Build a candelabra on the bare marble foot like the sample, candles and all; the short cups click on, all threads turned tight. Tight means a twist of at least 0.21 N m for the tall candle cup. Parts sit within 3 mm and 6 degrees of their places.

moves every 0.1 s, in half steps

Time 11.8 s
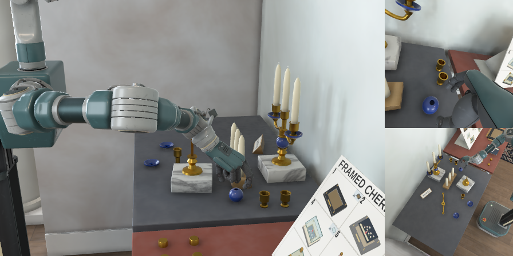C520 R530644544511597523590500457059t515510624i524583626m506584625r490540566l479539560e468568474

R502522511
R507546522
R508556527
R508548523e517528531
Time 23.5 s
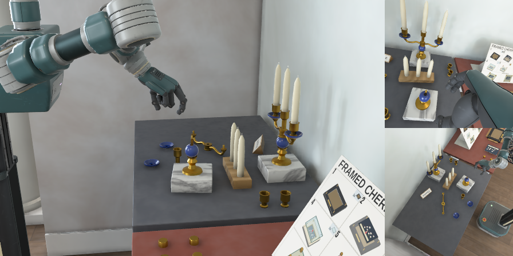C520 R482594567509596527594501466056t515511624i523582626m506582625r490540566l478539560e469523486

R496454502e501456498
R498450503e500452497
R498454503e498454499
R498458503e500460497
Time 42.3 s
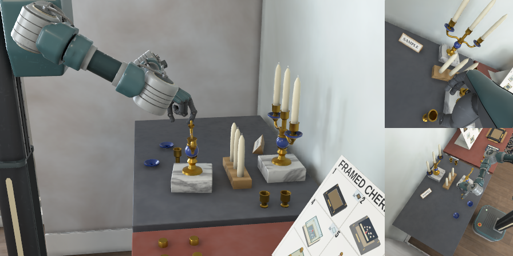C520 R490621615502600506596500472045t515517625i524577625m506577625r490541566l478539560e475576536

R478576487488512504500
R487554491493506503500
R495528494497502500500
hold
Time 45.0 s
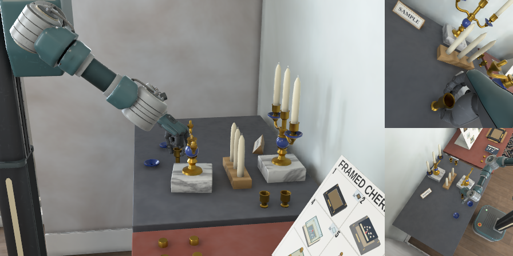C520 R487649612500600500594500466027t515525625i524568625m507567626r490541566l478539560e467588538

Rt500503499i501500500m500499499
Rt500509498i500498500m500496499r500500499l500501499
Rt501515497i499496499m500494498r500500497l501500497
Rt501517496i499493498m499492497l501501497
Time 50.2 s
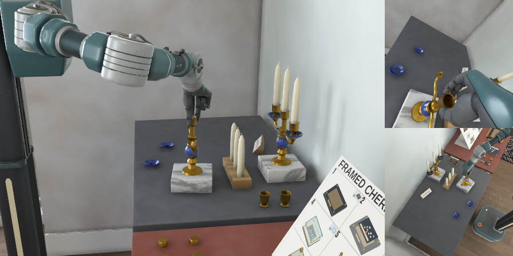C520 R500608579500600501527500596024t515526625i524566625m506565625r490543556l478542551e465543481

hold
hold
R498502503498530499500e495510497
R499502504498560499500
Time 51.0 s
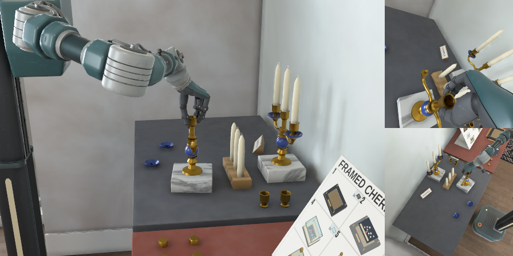C520 R500608579499600499574501567024t514526625i523565625m506565625r490543556l478542551e466549483

R502498504501596496500m500495499e530536555
R502496504500596497500
R504496505500596497500
R504496505500596497500t504517496i499496499e534534585
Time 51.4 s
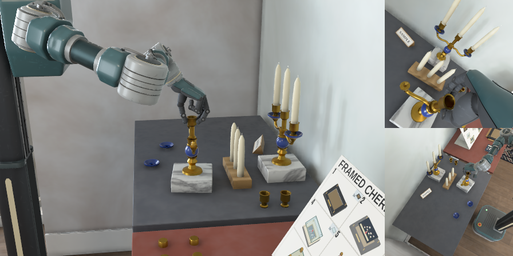C520 R500608579499600500600501499024t512525625i523564625m506565625r490543556l478542551e472557496

R502496504500580497500
R501496506500544497500t506518495
hold
hold
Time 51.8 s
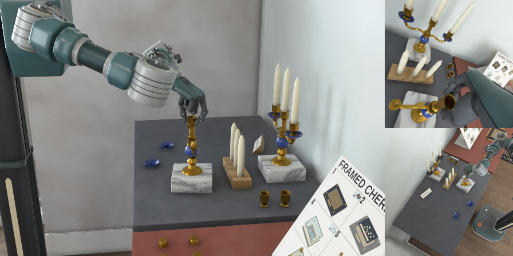C520 R500608579500600500593501464024t512525625i523565625m506565625r490543556l478542551e475561505

R502496504498502499500t507518496m500494498
hold
hold
Rt504510498i500498499m500497499
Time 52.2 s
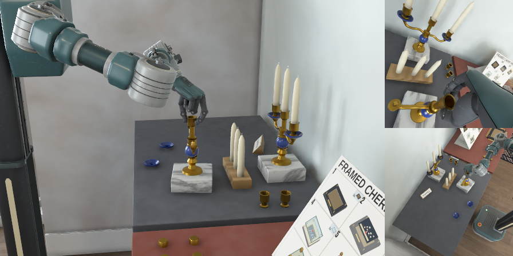C520 R500608579499600499593500463024t513525625i523565625m506565625r490543556l478542551e476561506

R502496504501498498500t500501500i500499500m500499500
Rt500499500i500501500m500501500
R501498506500492500500t500499500i500502500m500502500
R500498503500456500500t501499500i500503500m500503500
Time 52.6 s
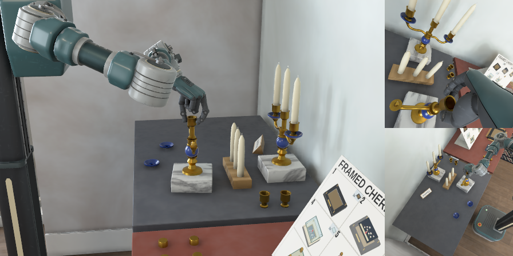C520 R501608580500600500595500468029t512522625i523566625m506566626r490543556l478542551e476561505

R500498500502416501500t501499499i500504500m500503500
R498498496502392501500t501498499m500504500e461452399
R497500498500388503500t500499499
R497500500499390502500
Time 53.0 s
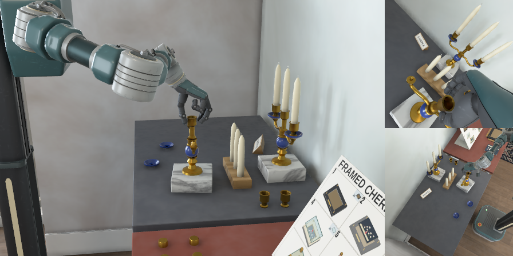C520 R501608579499600499595501531035t513519624i523569625m506570626r490543556l478542551e469553489

R498500503502394501500r500500501e470448445
R496500502502404501500t500501500m500501500r500499502l500499501
R496498502502416501500t501502500i500501500r500500504l500498504e497438483
R496498502502424501500r500499503l501497504e507442500
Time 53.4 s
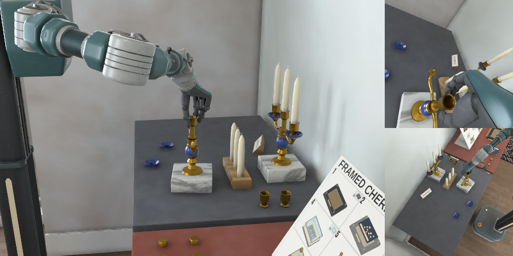C520 R500608579500600499548501588035t513520624i523570625m506571626r490542559l478540553e466543481

R499496502502428501500r500497504l501499505
R499498502502430501500t501502500r500497504
R498500503500430503500i501501500l500500503
R495498504500424503500r500500502
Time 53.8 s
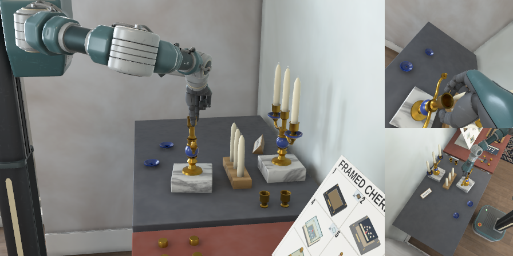C520 R501608579500600499501501600034t514522624i524571625m506572626r490539563l478539558e468539484

R493498503500414503500r500500502l500500502e526526540
R495498504502404501500
R495498504502394501500r500501502
R495500504500388503500e544516587
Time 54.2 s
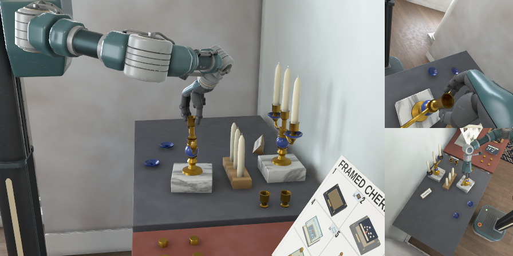C520 R500608580500600500436500577034t514522624i524571625m506572626r490540565l478539559e474544494

R494498501500386503500
R494498501499386502500e539498598
R496498499500386500500
R497498500500396500500e523490582
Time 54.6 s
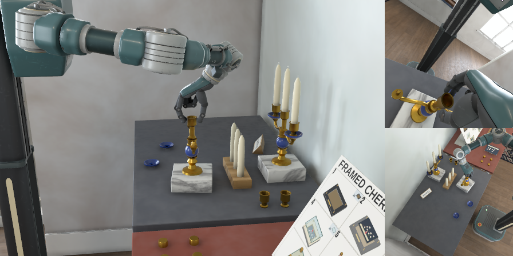C520 R500608580500600501400499508034t514522624i524571625m506572626r490540566l478539559e482545512

R497500500497436500500
R498500499
R500500497498496499500
hold
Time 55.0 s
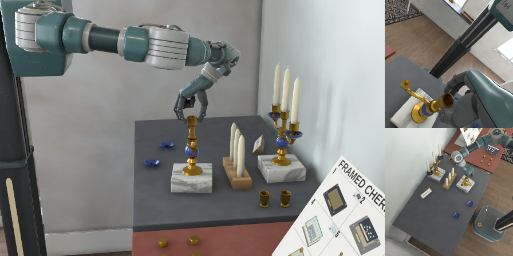C520 R500608579500600500401500489034t514522624i524571625m506572626r490540566l478539559e484543519

hold
R497500505t501503500i500498500m500496499
Rt501504500i500497500m500494499
R496500502500502500500i500497501m500495500
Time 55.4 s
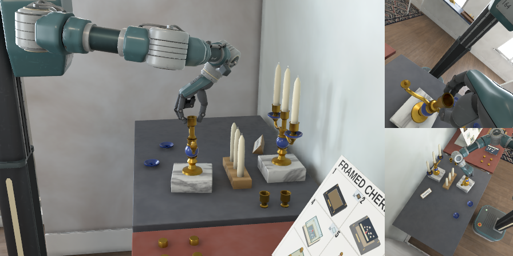C520 R500608580500600500401500489028t515525624i524569625m506567625r490540566l478539559e484544519

Rt500504500i500497500m500496500
Rt500499500i500496500m500496500
R496498502498508499500i500495500m501500500
R498500503500544497500t500502500i499500500m500499500
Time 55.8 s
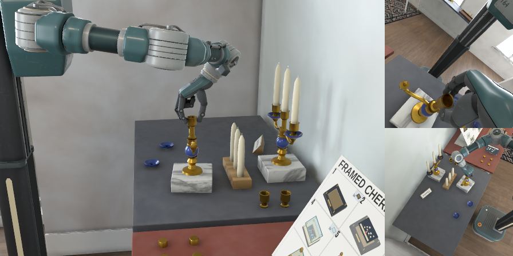C520 R499608580500600499400500494027t515523624i524566626m506565625r490540566l478539559e484544518

R499500502500584497500t501509499i499499500m500498499r500500499e483506437
R501500498501608498500t501514497i499497498m500495498r500500497l501500497
R498500499501612498500i499495498m500495498e468500409
R497500500501614498500t503512497i499494498m500494498r500500497
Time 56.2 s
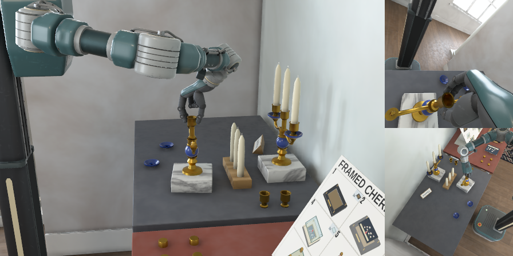C520 R500608580500600500417500555024t513527624i524567625m507565625r490540563l479539557e479545503

R496500502500614497500t504513497i499493499m499493498r500500497l501501498
R496500502500612497500l501501498e457480421
R496498502501608498500r500500497l500500498e463460435
R496500502501590498500m500494498r500500497l500500498e477440460
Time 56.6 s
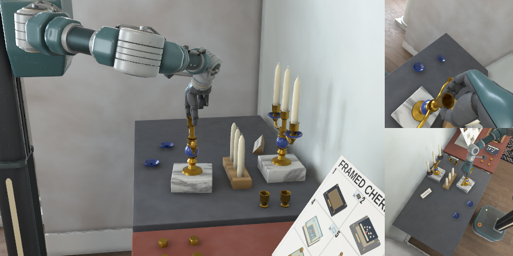C520 R501608579500600500489500599024t513526624i523566625m506564625r490540560l479540554e471540487

R496500502501572498500e488428482
R496500502500560497500r500501498l500501498
R494500501498556499500
R494500501498556499500
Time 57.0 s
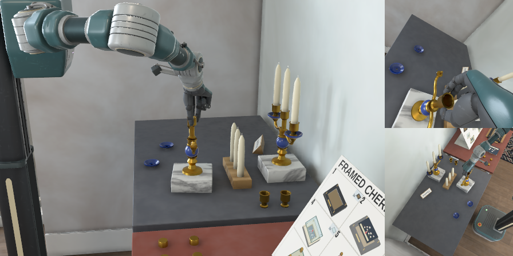C520 R500608579499600500532501595024t514526624i523566625m506564625r490541558l479541552e469528485

R494500501500556497500t504514496r499501499l500501499
R496500502500558497500
R496500502500560497500e501530498
R495500504498574499500r500501499l500500499
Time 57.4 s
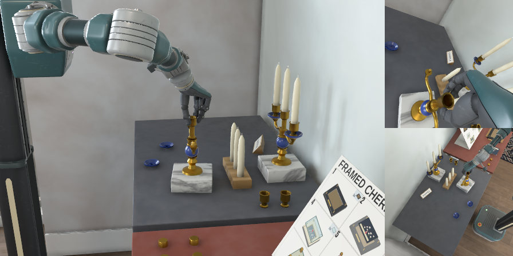C520 R500608578499600500567500574023t514527624i523567625m506564625r490541557l478542551e468531484

R495498504500590497500
R495498504500604497500e533538550
R497498505500610497500
R495498507498614496500
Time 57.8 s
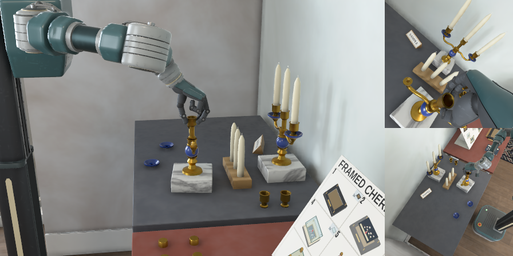C520 R500608578499600501600501510024t514526624i523566625m506564625r490542556l478542551e474538492

R495498507498614496500e544536594
R495498507498582496500
R497496505497538498500
Rt506513497r500501499
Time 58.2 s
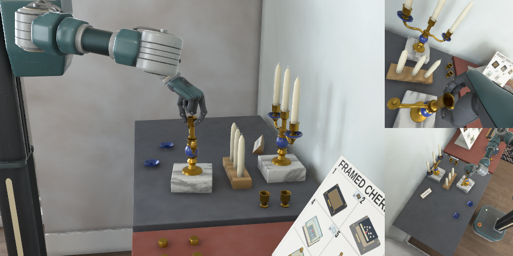C520 R499608578500600500593500463024t513527624i523567626m506564625r490542556l478542551e480544506

hold
Rt505512497i499494498r500501500
R498498506500500500500t501505499i500497499m500498499
Rt499500500i501500500m500501500r500499500
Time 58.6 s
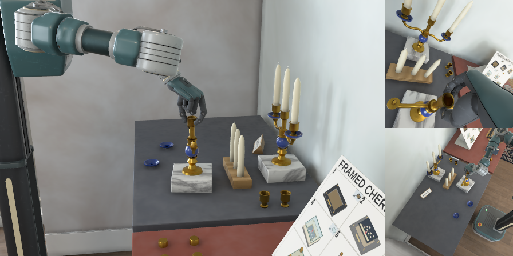C520 R499608578500600500593500463025t514526624i524567625m506565625r490543556l478542551e480544506

Rt499499500i500501500m500501500r500499500
Rt500498500i500502500m500502500
R499486504t500498500i499502500m500502500
R499468502t500496500i500504500m500504500
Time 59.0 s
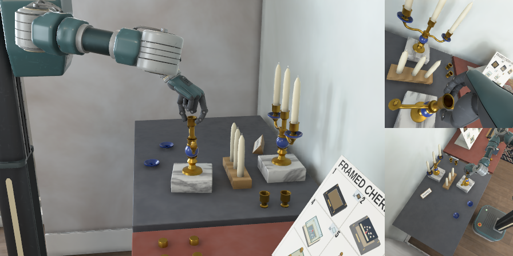C520 R499607579500600500593500463030t513524624i523570626m506568626r490542556l478542551e480544507

R496452492501496498500t501492500i500508500m500511499r500499504l501499504
R493442483507494497500m500509500l500499503
R493454461512488496500t501496500r500499507l501498506
R495474441518484495500i500501500l500499503e445482393
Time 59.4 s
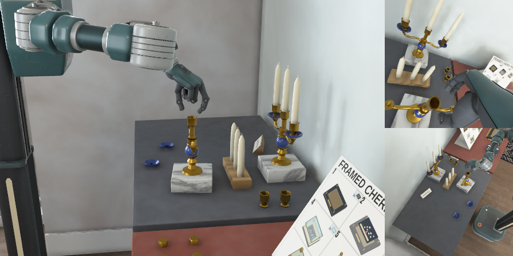C520 R499597573502600506595500469045t514517624i524577626m506577625r490541562l478540556e477539498

R503500429522480493500r500499504e423492376
R511522432523476494500r500500502l500500502
R511544442522474496500r500500502
R507560451521472498500r500500502
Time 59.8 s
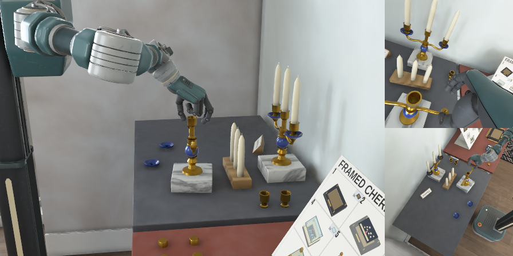C520 R501602560503597523599501485045t514517624i524577626m506577626r490540565l478540558e460540475

R499572463518472498500l500500502
R492580470516472499500
R489574480513478499500l501500501
R491560489508484499500
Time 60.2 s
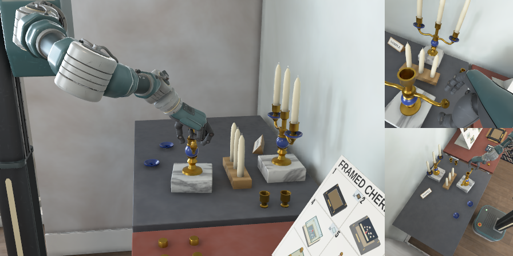C520 R500616555499595532600500502045t514517624i524577626m506577626r490540566l478539559e447545465

R487536498
R478514500
R477500501
R480498501
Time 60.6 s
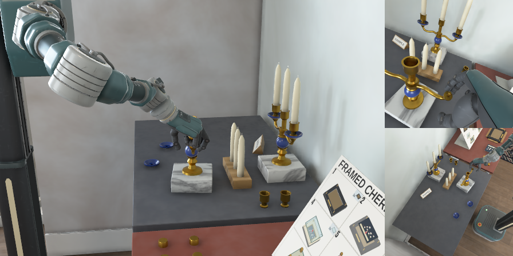C520 R497620554498594534600500505045t514517624i524577626m506577626r490540566l479540559e445547463

R489500502502500501500
hold
hold
R498498503
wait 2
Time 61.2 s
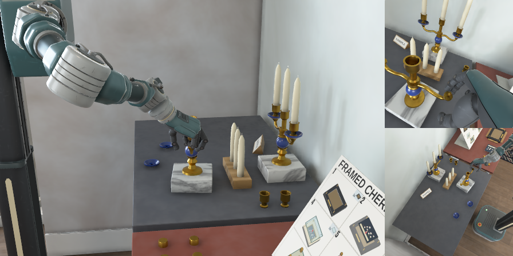C520 R496621554498594534600500505045t514517624i524577626m506577626r490540566l479540559e444547463

R518498503e511492505
R537498504e519492511
R538498502e516492509
R523498502
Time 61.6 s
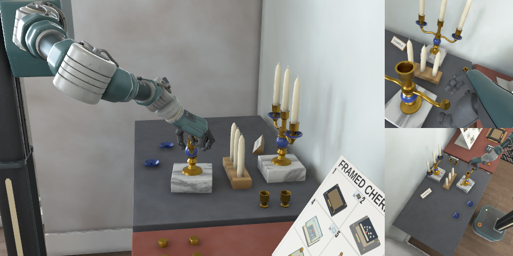C520 R501620554498594534600500505045t514517624i524577626m506577626r490540566l479540559e447546465

R509498501
hold
hold
hold
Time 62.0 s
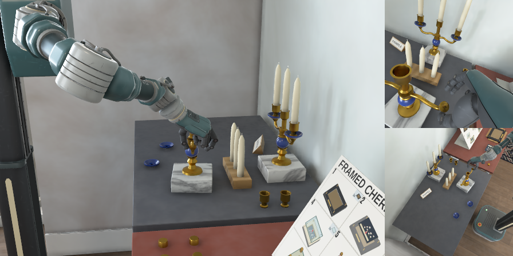C520 R503620554498594534600500505045t514517624i524577626m506577626r490540566l479540559e448546465

R495482497
R492464490
R495448487503492500500
R496442488507482500500
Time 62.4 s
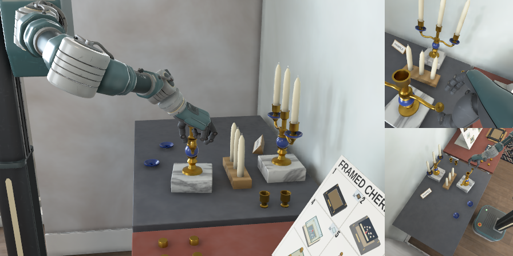C520 R503612552497593536600500509045t514517624i524577626m506577626r490540566l479540559e444543463

R500446490510472502500
R499454494512466504500
R501460498514462505500
R500464500513462506500
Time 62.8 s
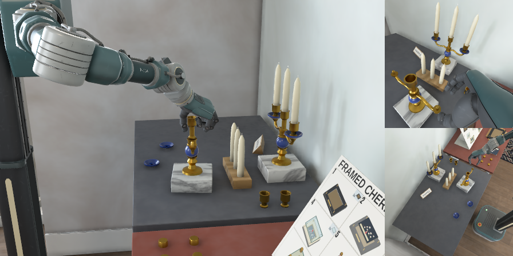C520 R503603551485590541595500532045t514517624i524577626m506577626r490540566l479540559e439536459

R500466503513462506500
R498466506513462506500
R500468507513460506500
R499468509511460508500
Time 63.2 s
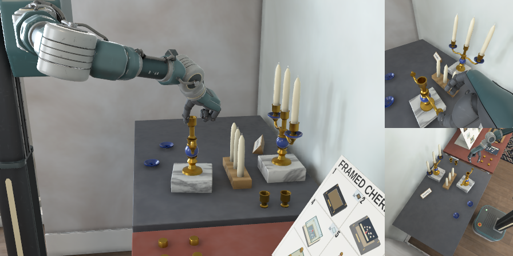C520 R503596551471586543583500556045t514517624i524577626m506577626r490540566l479540559e440534460

R499470509510460507500
R499470509510460507500
R499470509507460507500
R499470509507460507500e542500527
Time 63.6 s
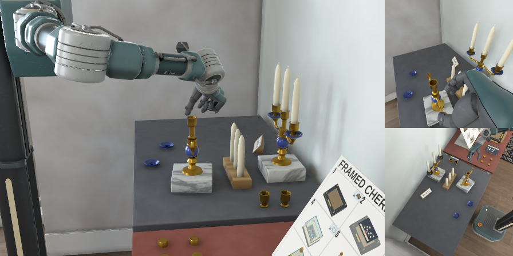C520 R503590552455581537564500577045t514517624i524577626m506577626r490540566l479540559e447536464

R499470512505460506500
R499472512504462505500
R499474512501462506500
R499476512501460506500
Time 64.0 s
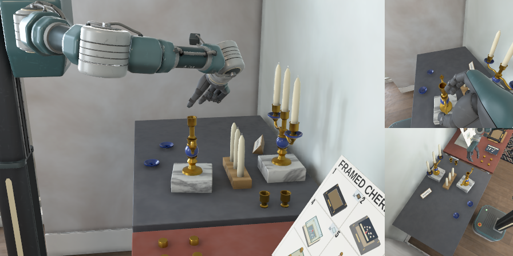C520 R503585553445579526543500590045t514517624i524577626m506577626r490540566l479540559e456536470

R500474514502460504500
R499476516500460503500
R497476518500460500500e546490549
R496476519498460499500
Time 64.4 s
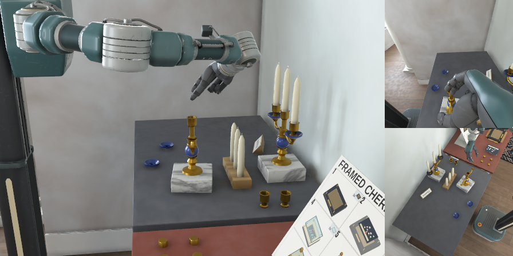C520 R503580556438578508512500599045t514517624i524577626m506577626r490540566l479540559e465535479

R497476522498460499500
R497480522500464497500
R497488515501476498500
hold
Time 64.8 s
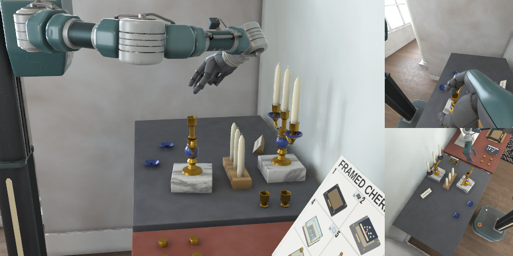C520 R503576559439579495491500600045t514517624i524577626m506577626r490540566l479540559e472534488

hold
hold
hold
R495492514500486497500
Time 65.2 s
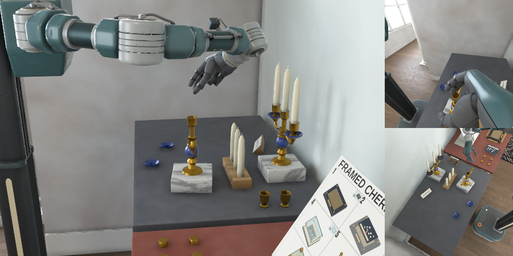C520 R502576558439579494490500600045t514517624i524577626m506577626r490540566l479540559e472534489

R496486524501470496500
R495484531502460494500e530490555
R495488531502460494500e529488557
R492492529501462491500
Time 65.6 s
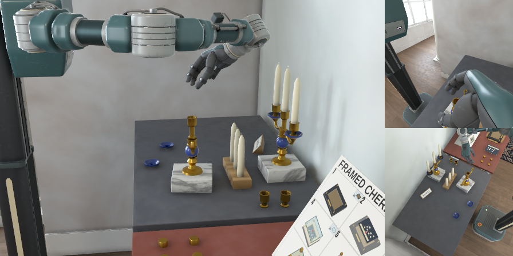C520 R502574564446582479464500593045t514517624i524577626m506577626r490540566l479540559e477532498

R492494526504462491500
R493494527506462492500
R492500529506462492500
R492506529507462490500
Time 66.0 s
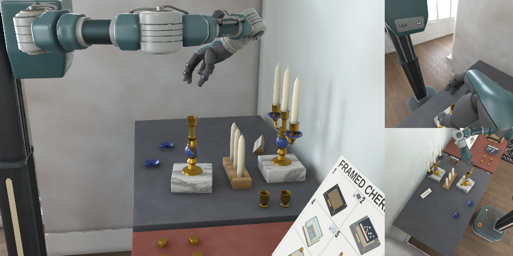C520 R501574568459586470440500580045t514517624i524577626m506577626r490540566l479540559e481532507

R492508526508462489500e512496538
R491510523510464490500e512498535
R491514523511464491500e508502530
R492518521511464491500e506510526
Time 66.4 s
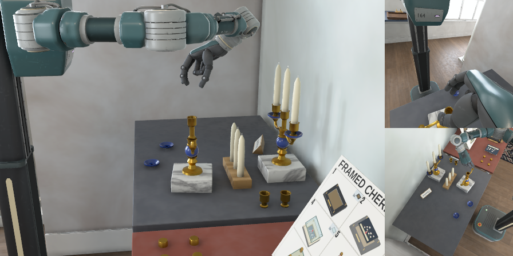C520 R501577573474591467421500561045t514517624i524577626m506577626r490540566l479540559e483531514

R493518517514464490500e505504521
R492520514516464491500e504508515
R494522513516466491500e502508511
R492524511517466493500
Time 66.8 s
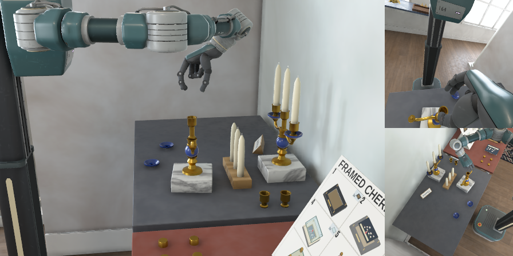C520 R501582576488595473408500540045t514517624i524577626m506577626r490540566l479540559e484533517

R494526508517466493500
R495528507518466495500e500508503
R494530505519466497500e502498504
R495532504519466497500e500502503
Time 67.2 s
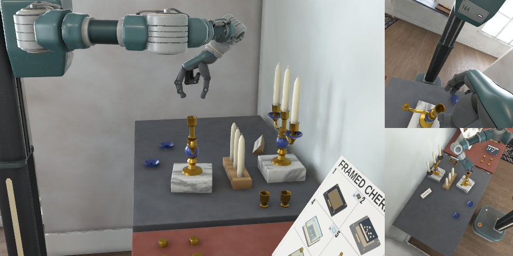C520 R500588577497599484401500516045t514517624i524577626m506577626r490540566l479540559e484534518

R496532502519466497500e500514500
R496538499520466499500e500522497
R497538500519470501500
R497540500513478502500
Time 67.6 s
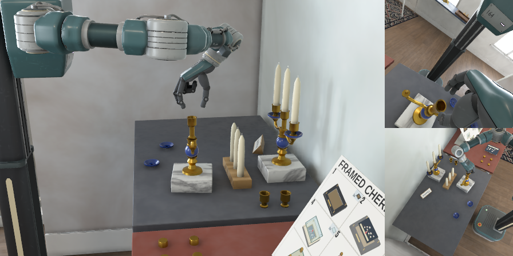C520 R500596577500600497400500493045t514517624i524577626m506577626r490540566l479540559e484537517

R496532502509486501500
R496522502
R496508502501498498500
hold
